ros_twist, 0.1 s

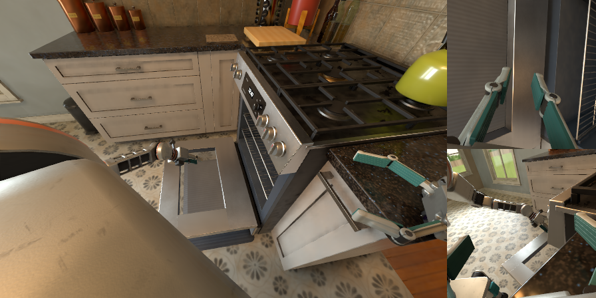R 503 -73 948, -10 98 -14, 99 10 -1, 144. L 587 518 479, 62 -22 -75, 45 -68 57, 34. Camera 208 48 1229, 54 39 -74, 59 -81 0

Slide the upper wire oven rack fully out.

right_twist: {linear: {x: 0.000, y: 0.000, z: 0.000}, angular: {x: 0.00, y: 0.00, z: 0.00}}
right_gripper: {position: 0.144}
left_twist: {linear: {x: 0.129, y: -0.183, z: 0.093}, angular: {x: -0.48, y: -0.21, z: -0.06}}
left_gripper: {position: 0.034}
